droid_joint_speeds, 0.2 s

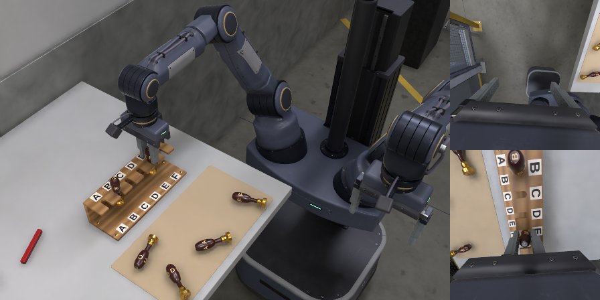R joints -7 26 0 63 -20 94 4, 516 -254 947, 0 0 -100, 4 -100 0, 23. L joints -8 19 0 47 -22 115 -2, 452 305 1070, 0 0 -100, 0 -100 0, 110. Torso joints 305. Base. Camera 1102 421 1860, -56 -42 -71, -61 79 1

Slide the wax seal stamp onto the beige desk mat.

[-0.01, 0.00, 0.00, -0.01, 0.00, 0.01, 0.01, 1.00, 0.00, 0.00, 0.00, 0.00, 0.00, 0.00, 0.00, 0.00, 0.000, 0.000, 0.000, 0.00]
